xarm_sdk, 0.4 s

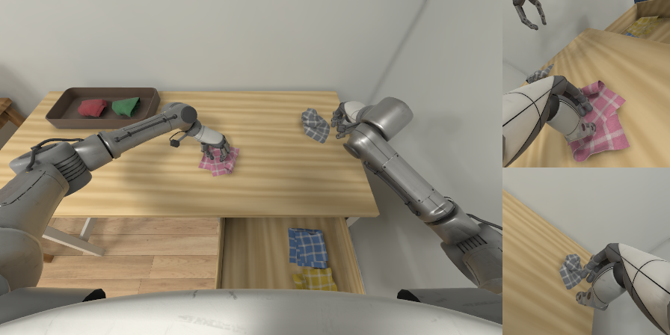R 626 -287 1003, 18 0 -98, 98 0 18, 28, tips 15 29 134, 25 73 135, 7 73 136, -11 73 132. L 633 139 837, 0 0 -100, 4 100 0, 22, tips 16 -32 134, 25 -70 135, 6 -69 135, -11 -70 131. Base. Head 0 56. Camera 127 0 1520, 56 0 -83, 0 -100 0
right.set_servo_cartesian([625.9, -287.1, 1003.1, 169.7, 0.1, 90.1])
right.set_gripper_position(226)
right.move_thumb(15.0, 28.8, 134.2)
right.move_index(25.0, 72.5, 135.3)
right.move_middle(6.6, 72.6, 135.7)
right.move_ring(-11.2, 72.8, 131.7)
left.set_servo_cartesian([633.0, 138.7, 837.4, 180.0, -0.1, 177.8])
left.set_gripper_position(177)
left.move_thumb(15.5, -31.9, 134.0)
left.move_index(25.1, -70.1, 135.3)
left.move_middle(6.3, -69.5, 135.2)
left.move_ring(-11.2, -70.3, 131.4)
base.move(0.0, 0.0, 0.0)
head.move(0.1, 55.9)

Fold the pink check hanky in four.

right.set_servo_cartesian([626.2, -287.0, 1002.9, 169.7, 0.0, 90.1])
right.move_thumb(14.8, 28.9, 134.2)
right.move_index(25.0, 73.0, 135.1)
right.move_middle(6.7, 72.6, 135.7)
right.move_ring(-11.2, 72.9, 131.8)
left.set_servo_cartesian([637.7, 141.5, 835.3, 180.0, -0.1, 175.2])
left.set_gripper_position(182)
left.move_thumb(15.1, -31.0, 134.3)
left.move_index(25.1, -69.1, 135.3)
left.move_middle(6.3, -69.1, 135.0)
left.move_ring(-11.2, -70.4, 131.3)
base.move(0.0, -0.1, 0.0)
